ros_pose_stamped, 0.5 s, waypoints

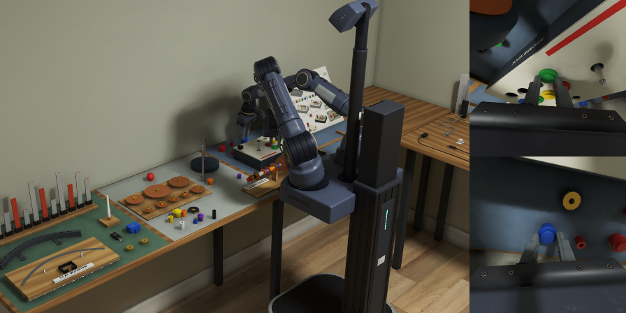R 695 -114 38, 14 4 -99, -25 97 0, 29. L 461 -86 81, 30 -30 -90, 71 71 0, 23. Base. Camera -1454 1953 1372, 66 -61 -44, -68 -73 0
right_pose: {position: {x: 0.6946, y: -0.1136, z: 0.0382}, orientation: {x: -0.125, y: 0.989, z: 0.009, w: 0.072}}
right_gripper: {position: 0.0292}
left_pose: {position: {x: 0.4613, y: -0.0858, z: 0.0807}, orientation: {x: 0.373, y: 0.902, z: -0.083, w: 0.202}}
left_gripper: {position: 0.0230}
base: {forward: 0.0000, left: 0.0000, turn_left: 0.000}

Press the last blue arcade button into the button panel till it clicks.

right_pose: {position: {x: 0.6941, y: -0.1142, z: 0.0373}, orientation: {x: -0.126, y: 0.990, z: 0.007, w: 0.067}}
right_gripper: {position: 0.0182}
left_pose: {position: {x: 0.4613, y: -0.0858, z: 0.0807}, orientation: {x: 0.373, y: 0.904, z: -0.079, w: 0.191}}
left_gripper: {position: 0.0380}
base: {forward: -0.0004, left: 0.0001, turn_left: 0.000}
